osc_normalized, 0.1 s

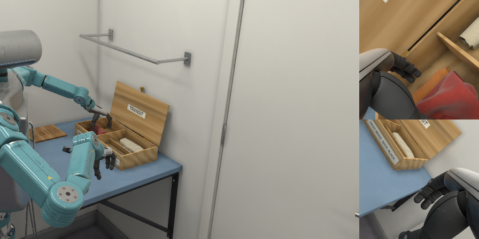R 403 -86 952, 12 13 -99, 66 73 17, 52, tips 15 13 124, 21 80 125, 4 80 125. L 488 547 862, 3 1 -100, -93 -36 -3, 85, tips 16 3 124, 21 -97 125, 4 -97 126. Base. Camera 191 -1362 1675, 34 87 -36, 94 -33 9

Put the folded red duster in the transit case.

[0.000, 0.000, 0.000, 0.000, 0.000, 0.000, -0.09, 0.000, 0.000, 0.000, 0.000, 0.000, 0.000, 0.000, 0.000, 0.000, -0.006, 0.003, 0.030, 0.000, 0.000, 0.000, -0.77, 0.000, 0.000, 0.000, 0.000, 0.000, 0.000, 0.000, 0.000, 0.000, 0.000, 0.000, 0.000]
